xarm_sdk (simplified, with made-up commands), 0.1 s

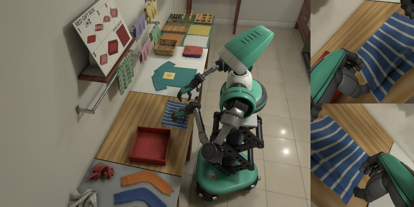R 382 -112 64, -1 1 -100, 97 23 0, 41, tips 15 19 124, 21 74 125, 4 75 125, -12 75 121, -28 77 109. L 380 101 65, 0 -2 -100, -97 23 -1, 40, tips 15 -19 124, 21 -74 125, 4 -74 125, -13 -75 122, -28 -77 110. Base. Camera 193 1238 1303, 22 -70 -68, -97 -25 -6
right.set_servo_cartesian([382.0, -111.9, 64.0, -179.8, -0.6, 103.1])
right.set_gripper_position(360)
right.move_thumb(14.6, 18.8, 124.0)
right.move_index(20.7, 74.2, 125.2)
right.move_middle(3.8, 74.9, 125.0)
right.move_ring(-12.3, 74.7, 121.3)
right.move_little(-27.7, 76.9, 109.1)
left.set_servo_cartesian([379.8, 100.7, 65.1, -179.7, -1.0, -103.2])
left.set_gripper_position(354)
left.move_thumb(15.4, -19.3, 124.2)
left.move_index(21.2, -74.3, 125.5)
left.move_middle(3.8, -74.4, 125.1)
left.move_ring(-12.6, -74.7, 122.0)
left.move_little(-27.7, -76.8, 109.5)
base.move(0.0, 0.0, 0.0)

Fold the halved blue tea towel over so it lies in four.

right.set_servo_cartesian([384.1, -110.0, 64.8, -172.8, -1.7, 104.5])
right.move_thumb(14.5, 18.9, 124.0)
right.move_middle(4.1, 75.6, 125.0)
right.move_little(-28.2, 76.2, 109.6)
left.set_servo_cartesian([381.3, 98.7, 66.9, -186.4, -1.7, -105.1])
left.set_gripper_position(352)
left.move_thumb(15.3, -19.0, 124.2)
left.move_index(21.3, -74.7, 125.6)
left.move_middle(3.7, -74.8, 125.2)
left.move_little(-27.8, -77.0, 109.5)
base.move(0.0, -0.2, 0.0)
